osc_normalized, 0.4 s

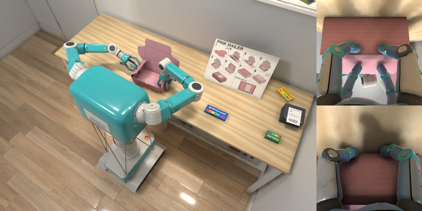R 437 -86 14, 0 4 -100, -78 62 3, 54, tips 0 -34 123, 34 0 123, 0 34 122, -32 0 122. L 413 154 80, 10 -87 -48, 67 41 -62, 43, tips 0 28 123, 29 0 123, 0 -29 123, -29 0 123. Base. Camera -380 -684 1322, 41 34 -84, 58 -82 -5

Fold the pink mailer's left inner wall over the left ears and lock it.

[0.000, 0.000, 0.000, 0.000, 0.000, 0.000, 0.19, 0.000, 0.000, 0.000, 0.000, 0.000, 0.000, 0.000, -0.010, 0.006, -0.014, 0.000, 0.009, 0.001, -0.057, -0.036, 0.017, -0.001, -0.015, 0.31, 0.000, 0.000, 0.000, 0.000, 0.000, 0.000, 0.000, 0.000, 0.000, 0.000, 0.000, 0.000, 0.000, 0.000, 0.000]
